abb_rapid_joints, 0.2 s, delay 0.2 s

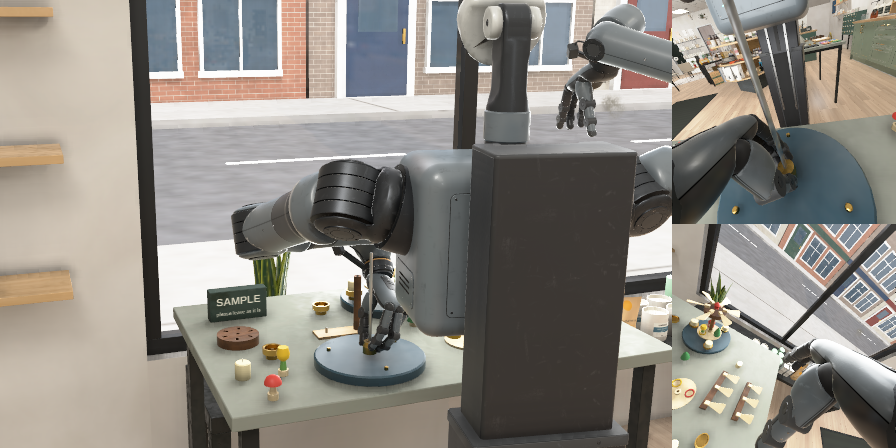R joints 33 112 0 122 103 -76 41, 492 -324 454, 0 0 -100, 100 0 0, 96, tips 17 -13 122, 29 106 123, 6 107 125, -18 107 121. L joints 60 37 -68 88 108 -105 -79, 429 106 48, -21 36 -91, 87 49 -1, 17, tips 17 -27 123, 25 -60 125, 6 -61 125, -14 -43 56. Torso joints 675. Base. Camera -1096 447 670, 96 -17 -24, -17 -98 1
T_ROB_R: MoveAbsJ [33.4,112.3,-0.4,122.0,103.4,-75.7,40.6], vmax, fine, tool0;
T_ROB_R: g_MoveTo 96.0;
T_ROB_R: Set_thumb [16.8,-12.7,121.9];
T_ROB_R: Set_index [29.1,106.0,123.5];
T_ROB_R: Set_middle [5.6,106.9,124.6];
T_ROB_R: Set_ring [-18.0,106.8,121.1];
T_ROB_L: MoveAbsJ [59.7,36.8,-67.7,87.7,108.1,-104.8,-79.3], vmax, fine, tool0;
T_ROB_L: g_MoveTo 17.4;
T_ROB_L: Set_thumb [16.7,-27.0,123.1];
T_ROB_L: Set_index [24.7,-60.3,124.9];
T_ROB_L: Set_middle [5.6,-61.4,124.6];
T_ROB_L: Set_ring [-13.6,-42.8,56.2];
Set_torso [675.0];
Set_base [0.0,0.0,0.0];

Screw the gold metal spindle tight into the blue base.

T_ROB_R: MoveAbsJ [33.2,111.1,0.3,122.1,102.5,-76.7,40.9], vmax, fine, tool0;
T_ROB_R: Set_thumb [16.8,-12.6,122.0];
T_ROB_L: MoveAbsJ [60.0,37.3,-68.2,87.7,108.7,-104.0,-79.2], vmax, fine, tool0;
T_ROB_L: g_MoveTo 2.9;
T_ROB_L: Set_thumb [17.8,-36.5,120.6];
T_ROB_L: Set_index [24.2,-54.6,122.6];
T_ROB_L: Set_middle [5.6,-56.2,122.5];
T_ROB_L: Set_ring [-13.5,-42.8,56.1];
